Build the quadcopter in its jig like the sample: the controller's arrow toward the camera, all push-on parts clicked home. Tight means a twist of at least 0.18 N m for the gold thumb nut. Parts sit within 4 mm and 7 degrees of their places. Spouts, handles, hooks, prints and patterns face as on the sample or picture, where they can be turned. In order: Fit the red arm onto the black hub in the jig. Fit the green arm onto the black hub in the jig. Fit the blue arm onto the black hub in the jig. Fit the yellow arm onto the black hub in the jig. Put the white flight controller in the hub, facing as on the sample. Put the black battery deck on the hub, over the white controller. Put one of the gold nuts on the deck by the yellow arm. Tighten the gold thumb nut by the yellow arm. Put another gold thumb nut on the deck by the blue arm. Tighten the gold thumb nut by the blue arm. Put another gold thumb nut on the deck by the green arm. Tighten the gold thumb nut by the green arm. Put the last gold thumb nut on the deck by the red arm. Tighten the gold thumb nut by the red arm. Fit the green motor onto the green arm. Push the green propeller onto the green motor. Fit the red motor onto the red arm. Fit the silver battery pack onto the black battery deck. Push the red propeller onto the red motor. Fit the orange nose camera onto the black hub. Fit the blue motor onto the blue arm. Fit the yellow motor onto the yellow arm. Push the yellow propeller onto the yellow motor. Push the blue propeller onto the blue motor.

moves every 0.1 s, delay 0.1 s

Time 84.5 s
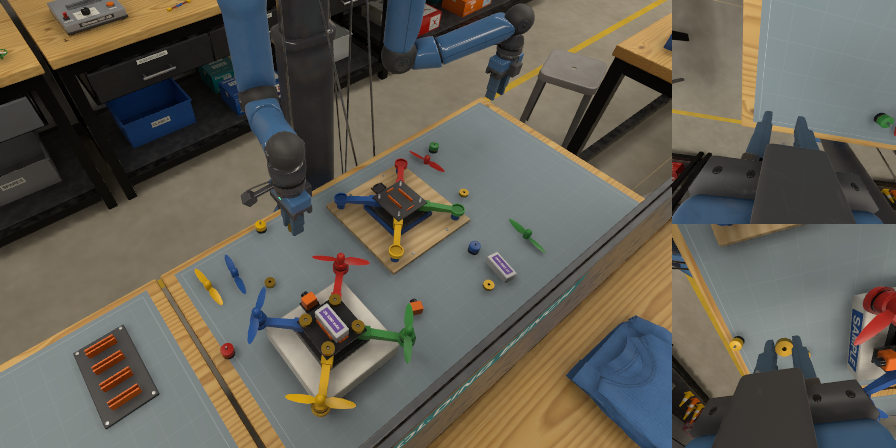C552 R483703412499600500570500429024e455668483 L622705539500600500422500438033e545667532

R547500513500464499500
R547500513500465499500
R547501513500464499500
R546501513501464500500
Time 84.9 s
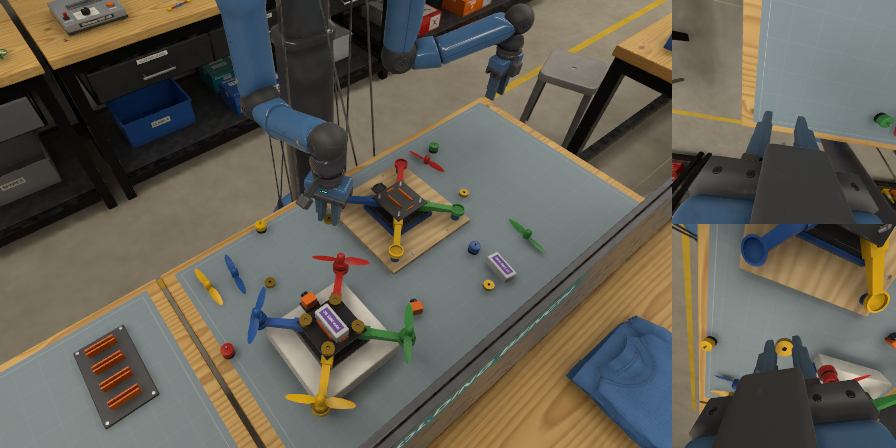C552 R504703418500600499597500476024e457668479 L622705539500600500422500438033e545667532

R546500513501465500500
R547501513500465499500
R547502513500464499500
R546504513500464500500
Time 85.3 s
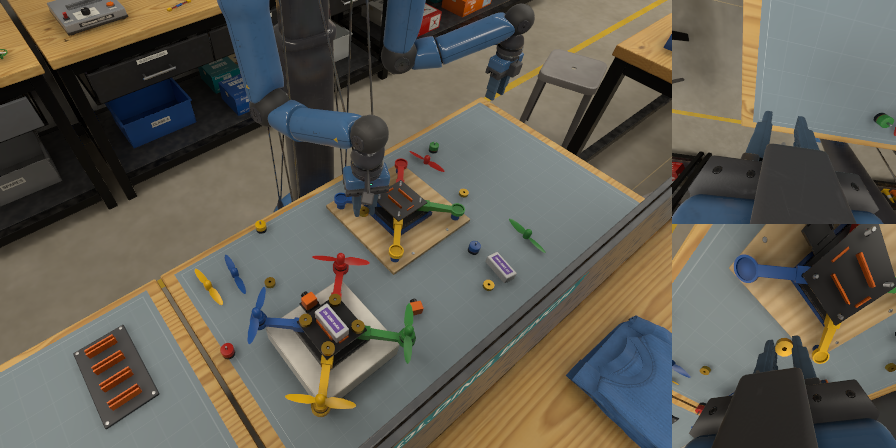C552 R524704424500600500595500530024e465667473 L622705539500600500422500438033e545667532

R546505513500465500500
R538507511501472499500
R526510507501481499500
R513509504500489499500
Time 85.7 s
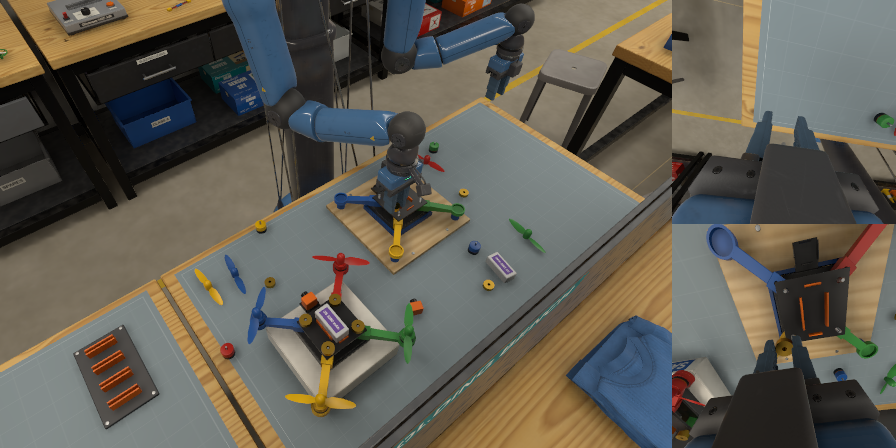C552 R540707429500600500575500567024e474665470 L622705539500600500422500438033e545667532

R504503501
R500500500
hold
hold
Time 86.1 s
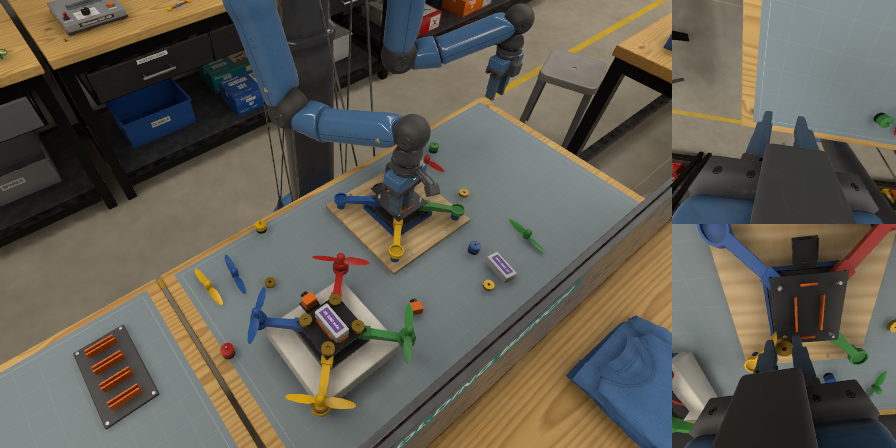C552 R541708429500600500572500569024e474665470 L622705539500600500422500438033e545667532

R501502500
R501504501
R500504501
R499504500
R500504500
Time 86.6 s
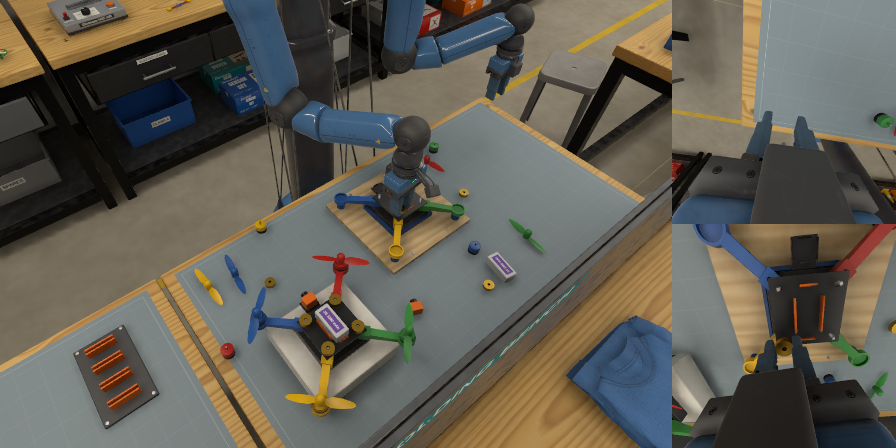C552 R542709430500600500572500569024e474665470 L622705539500600500422500438033e545667532

R500504500
R500504500
R500504500
R500503500
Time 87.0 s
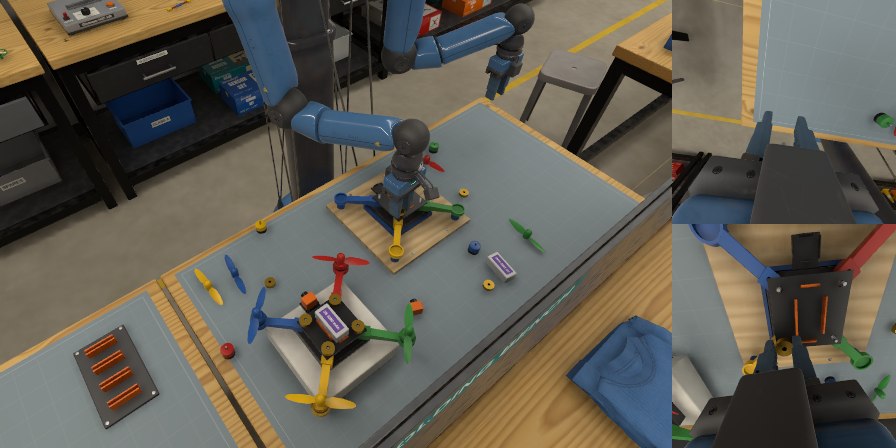C552 R542711430500600500572500569024e474665470 L622705539500600500422500438033e545667532

hold
hold
R500500500500523500500
R500500500500546500500
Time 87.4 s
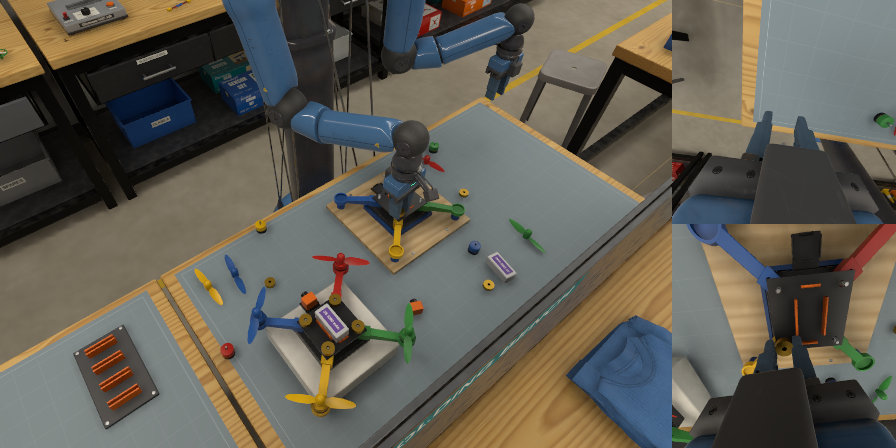C552 R542712429500600500576500565024e474665470 L622705539500600500422500438033e545667532

R500500500500553500500
R500500500500553500500
R500500500500554500500
R500500500500554500500
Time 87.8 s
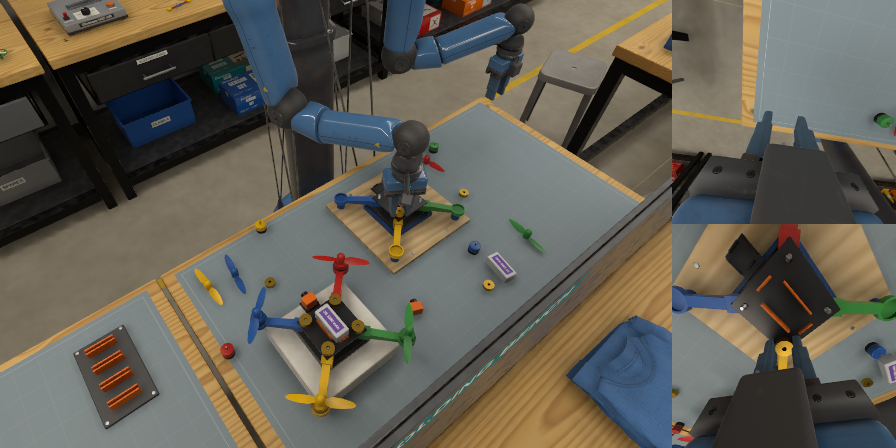C552 R542712430500600500600500491024e474665470 L622705539500600500422500438033e545667532

R500500500500554500500
R499500500500554500500
R499500500500554500500
R500500500500554500500
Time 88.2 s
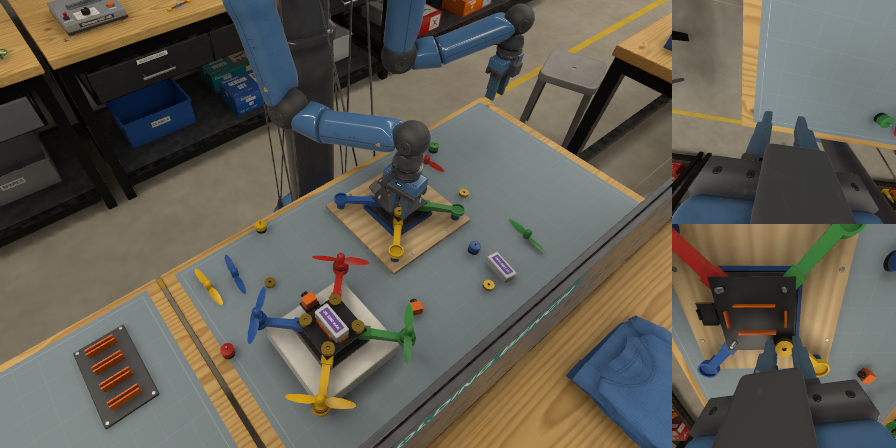C552 R542712429500600500560500420024e474665470 L622705539500600500422500438033e545667532

R500500500500554500500
R500500500500554499500
R500500500500553499500
R500500500500554500500
